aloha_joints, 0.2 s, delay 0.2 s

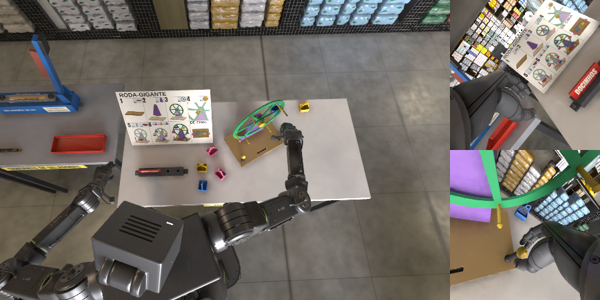R joints -10 52 16 70 48 -44 9, 404 -640 85, 0 1 -100, 85 -53 -1, 28, tips 12 19 104, 20 59 105, 6 60 105, -9 34 54, -18 33 48. L joints 38 62 -72 116 4 -30 56, 497 178 161, 37 -9 -93, -78 51 -36, 28, tips 13 -19 104, 20 -59 105, 5 -60 105, -8 -34 55, -18 -32 50. Torso joints 812. Base. Camera 33 -164 1228, 33 -14 -93, -38 -93 1
[0.661, 1.076, -1.254, 2.016, 0.064, -0.524, 0.974, 0.35, 0.013, -0.019, 0.104, 0.020, -0.059, 0.105, 0.005, -0.060, 0.105, -0.008, -0.034, 0.055, -0.018, -0.032, 0.050, -0.166, 0.901, 0.277, 1.226, 0.832, -0.775, 0.160, 0.34, 0.012, 0.019, 0.104, 0.020, 0.059, 0.105, 0.006, 0.060, 0.105, -0.009, 0.034, 0.054, -0.018, 0.033, 0.048, 0.812, 0.000, 0.000, 0.000]

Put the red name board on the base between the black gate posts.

[0.661, 1.076, -1.254, 2.016, 0.064, -0.524, 0.974, 0.34, 0.013, -0.019, 0.104, 0.020, -0.059, 0.105, 0.005, -0.060, 0.105, -0.008, -0.034, 0.055, -0.018, -0.032, 0.049, -0.181, 0.908, 0.290, 1.251, 0.829, -0.791, 0.175, 0.34, 0.013, 0.019, 0.104, 0.020, 0.059, 0.105, 0.006, 0.059, 0.105, -0.009, 0.033, 0.055, -0.018, 0.033, 0.050, 0.812, 0.000, 0.000, 0.000]
